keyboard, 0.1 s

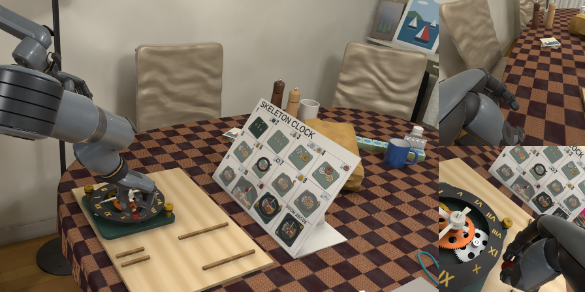R -133 648 909, 0 100 -1, 86 0 51, 10, tips 16 32 124, 24 58 125, 6 58 124, -14 43 56. L -366 561 1308, 45 84 -29, -40 -10 -91, 13, tips 16 -26 123, 25 -67 125, 6 -43 74, -13 -40 67. Base. Camera 736, 5 44 90, 99 -11 0

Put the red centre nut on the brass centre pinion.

R> a5 r3 w13 q4 x10
